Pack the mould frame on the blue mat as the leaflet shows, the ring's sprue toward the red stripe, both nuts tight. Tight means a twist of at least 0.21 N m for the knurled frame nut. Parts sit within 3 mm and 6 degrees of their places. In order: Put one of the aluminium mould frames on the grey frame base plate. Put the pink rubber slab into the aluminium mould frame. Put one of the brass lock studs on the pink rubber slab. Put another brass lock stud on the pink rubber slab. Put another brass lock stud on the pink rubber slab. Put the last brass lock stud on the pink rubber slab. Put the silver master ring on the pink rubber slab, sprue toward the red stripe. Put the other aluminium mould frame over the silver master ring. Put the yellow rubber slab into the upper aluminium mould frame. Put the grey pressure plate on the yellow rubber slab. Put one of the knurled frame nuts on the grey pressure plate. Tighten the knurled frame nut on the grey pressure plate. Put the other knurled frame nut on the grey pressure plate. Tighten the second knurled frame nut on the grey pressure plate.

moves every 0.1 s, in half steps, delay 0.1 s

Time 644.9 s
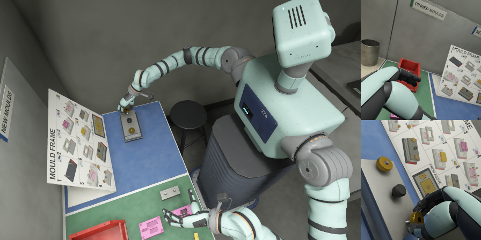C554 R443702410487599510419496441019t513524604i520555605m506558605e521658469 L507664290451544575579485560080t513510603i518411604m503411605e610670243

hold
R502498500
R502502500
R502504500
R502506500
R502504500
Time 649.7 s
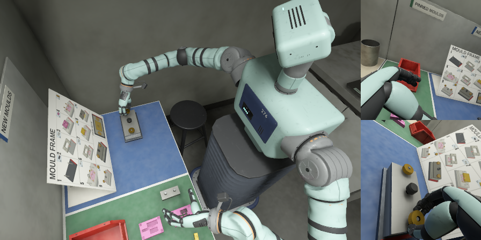C554 R442704410501600502450502413021t513522604i521556605m506557605e515656465 L507664290451544575579485560080t513510603i518411604m503411605e610670243

R502498498498610502500e512516501
R502496500500612502500t501510498
R502496500500610502500
R502496500500610502500
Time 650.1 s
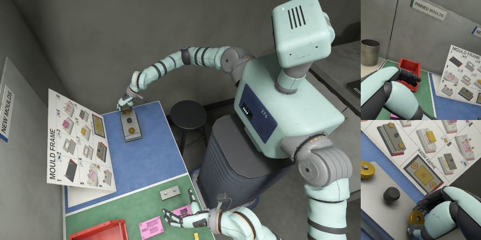C554 R442704410502600501402502479021t513522604i521555606m505556605e518659467 L507664290451544575579485560080t513510603i518411604m503411605e610670243

R502496500502612502500
R502496500502612502500
R502496500502612502500e478560378
R500492500502612502500e490566345
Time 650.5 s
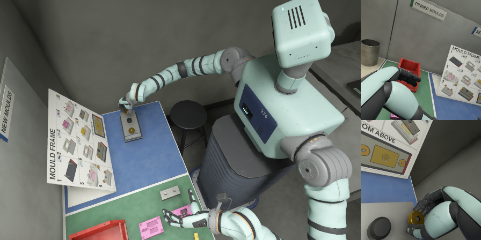C554 R442704410501600499419502559021t513522605i521555606m505556605e513669451 L507664290451544575579485560080t513510603i518411604m503411605e610670243

R500492500502608502500e500556312
R504496500504596502500e501524320
R508500499504572498500t501509498i499498499m500495498
R508500499504512498500t500503500i500499500m500498500e505500454
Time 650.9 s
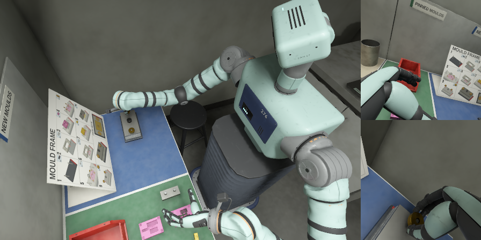C554 R441704411500600498485502599020t513521605i520553605m505556605e512680415 L507664289451544575579485560080t513510603i518411604m503411605e610670243

R506500498502454500500t499499500i500499500m500500499e522524527
R504498500502418502500t498497500i500500499m500501500e531532584
R502498502502398502500t498497500i500500499m500501500
R502498500500390502500t499497500i499501500m500502500
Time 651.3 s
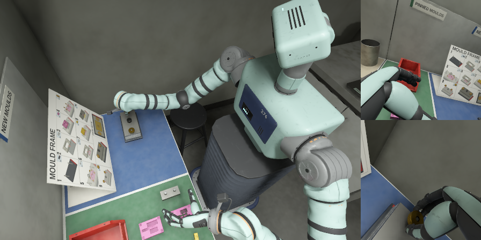C554 R442704410501600500464501593023t514520605i521556606m505557605e515683417 L507664290451544575579485560080t513510603i518411604m503411605e610670243

R504498500498390500500t499494500i499506500m500505500
R504498500498390498500t500496500i499507500m500505500
R504498500498388500500
R502496500498388500500t501500500i500502500m501501500
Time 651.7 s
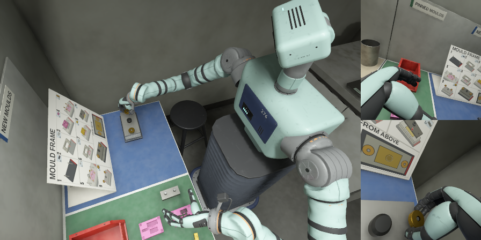C554 R442704410501600501407501536033t512516605i520561605m505561605e520678448 L507664290451544575579485560080t513510603i518411604m503411605e610670243

R502494500498390500500
R502494502498390500500
R500496502496390500500
R498496502496390500500e474476494
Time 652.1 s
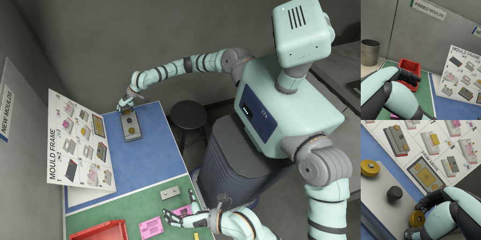C554 R443704410501600502411502454035t513515605i520563605m506563605e521667464 L507664290451544575579485560080t513510603i518411604m503411605e610670243

R498494502498390502500
R500494500498390500500
R502494498498390500500t500505500i500497500m500497500
R502494498498390500500t500507500i500495500m500495500
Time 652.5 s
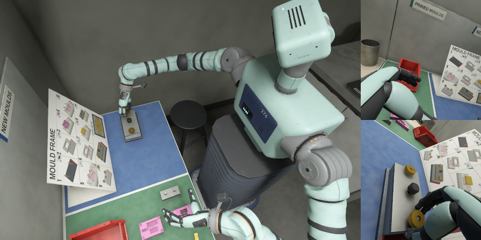C554 R442705410500600501475501403034t513515605i520563605m506563605e513662459 L507664290451544575579485560080t513510603i518411604m503411605e610670243

R502494498500392500500m500494500
R502494498502406500500t500506500i500495500m500494500
R502494498502430500500t499501499i500495500m500494500
R504496498502488500500i500495500m500499500
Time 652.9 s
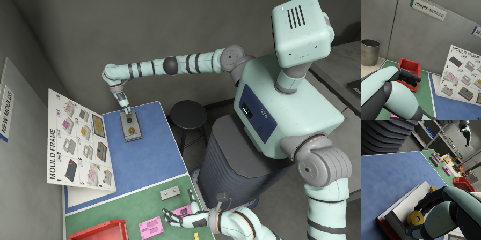C554 R442704410500600499551499414025t514520605i520558605m506557606e498654442 L507664290451544575579485560080t513510603i518411604m503411605e610670243

R504496500502546500500t499504499i500499500m500499499
R504498504502584500500t500510498i500499499m500498498
R504498504502602500500t503514497i499498499m500495498
R504498502500610500500t504515497i499496499e571536577
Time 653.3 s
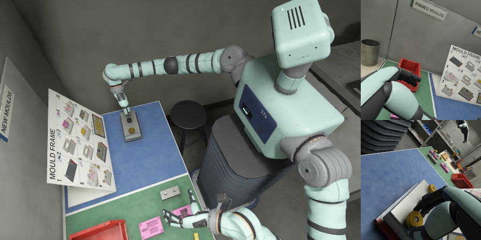C554 R442704410500600500531501405022t511520605i520556605m506555605e502657448 L507664290451544575579485560080t513510603i518411604m503411605e610670243

R504498500500612502500t505513497m499494498
R504496498500612502500i499495499
R504498498498612502500m499493498e545510541
R504498498498610502500
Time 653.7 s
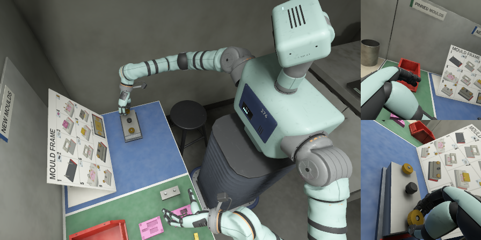C554 R442704411501600502450502413021t511522604i520556605m505555605e516662463 L507664290451544575579485560080t513510603i518411604m503411605e610670243

R504496496498610502500e516524497
R504496496500610502500
R502496496500610502500
R502496496500612502500t504511497i500493498
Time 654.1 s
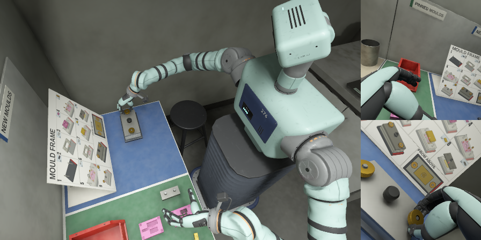C554 R442704411502600501402502478020t512523604i519557606m505555605e521666463 L507664290451544575579485560080t513510603i518411604m503411605e610670243

R502496496500612502500e478558402
R500496496502612502500
R500494496502612502500
R498492498502612504500
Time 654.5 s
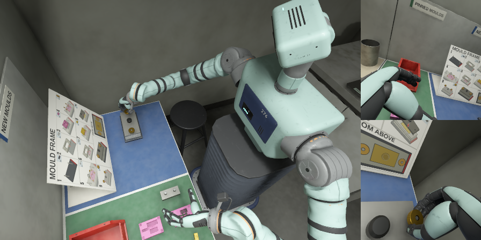C554 R442704411502600499419502558020t513522604i520556605m505554605e517678444 L507664290451544575579485560080t513510603i518411604m503411605e610670243

R498492498502608502500e487514323
R500494498502596500500e486488335
R504498496504576500500t505515496i499497499m501496498
R504498496504544500500
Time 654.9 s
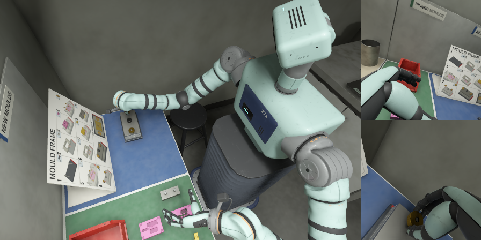C554 R442704411501600498485502599021t512521605i520555605m505554605e514681409 L507664289451544575579485560080t513510603i518411604m503411605e610670243

Rt505512497i499495499e494488472
hold
hold
R500498500500472502500t501508499i499495499
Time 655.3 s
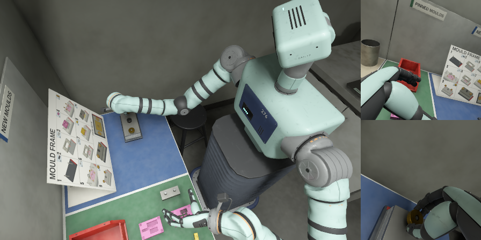C554 R442704410501600499503501600021t514523604i520557605m506555605e512678401 L507664290451544575579485560080t513510603i518411604m503411605e610670243

R498496500500438502500t500503500i500498500m500498500
R498496502500412502500t499499500i500501500m500501500
R498498500500398502500t500499500i500501500m500501500
R500498500500392500500t500498500i500502500m500502500
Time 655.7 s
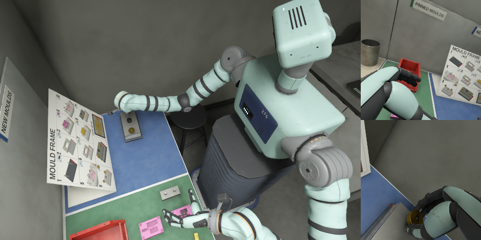C554 R442704410500600500463500593023t514521605i520557605m505556606e517684414 L507664289451544575579485560080t513510603i518411604m503411605e610670243

R502498500498388500500i500503500m500502500
R502498498498388500500t500495500i500505500m500505500
R504496500498388500500i500503500
R504496502498390500500t499497500
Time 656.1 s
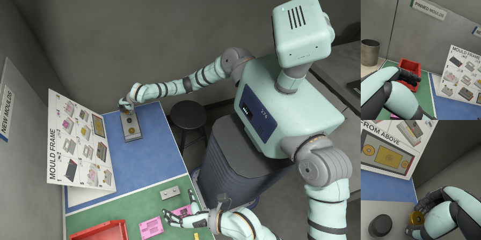C554 R442705410501600501406500535028t514519605i520561605m505559606e521682444 L507664289451544575579485560080t513510603i518411604m503411605e610670243

R502496500498390500500
R500494500496390500500
R500494502496390500500e485462523
R500494502498390500500
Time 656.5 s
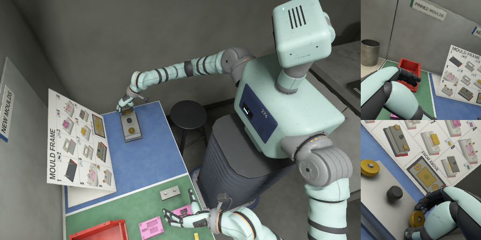C554 R442705410501600502411502454034t513516605i520562605m505563606e522671461 L507664290451544575579485560080t513510603i518411604m503411605e610670243

R500494502498390500500
R500494500498390500500e443478456
R500494498498390500500t500505500i500497500m500496500
R502496498498390500500t500507500i500494500m500494500
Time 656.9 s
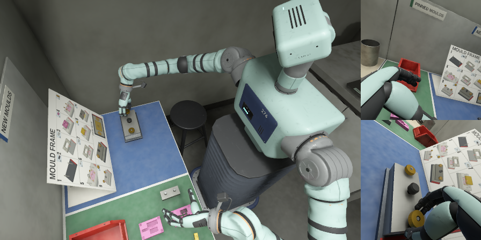C554 R442704410500600501475501403034t513516605i520562605m505563606e513665457 L507664290451544575579485560080t513510603i518411604m503411605e610670243

R502494500500394500500m500494500
R502494500502406500500i500494500m500494500
R502494498502430500500t499501500i500494500m500494500
R504496498502488500500t499503499i500498499m500498499
